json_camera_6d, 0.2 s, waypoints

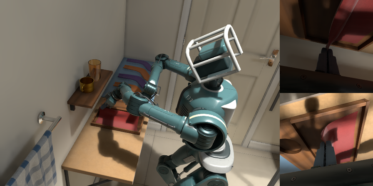R -31 123 1439, -42 70 57, -19 55 -81, 2. L -225 85 1465, -67 53 52, -19 55 -81, 2. Base. Camera 992, 8 -82 -57
{"right": {"position": [-0.031, 0.123, 1.439], "rotation": [0.888, 0.449, 0.099, -0.187, 0.550, -0.814], "gripper": 0.002}, "left": {"position": [-0.225, 0.085, 1.465], "rotation": [0.720, 0.641, 0.266, -0.189, 0.550, -0.813], "gripper": 0.002}, "base": [0.000, 0.000, 0.000]}

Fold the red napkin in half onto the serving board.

{"right": {"position": [-0.030, 0.135, 1.478], "rotation": [0.890, 0.449, 0.084, -0.203, 0.552, -0.809], "gripper": 0.000}, "left": {"position": [-0.224, 0.097, 1.503], "rotation": [0.718, 0.642, 0.267, -0.190, 0.551, -0.812], "gripper": 0.000}, "base": [0.000, -0.001, 0.000]}
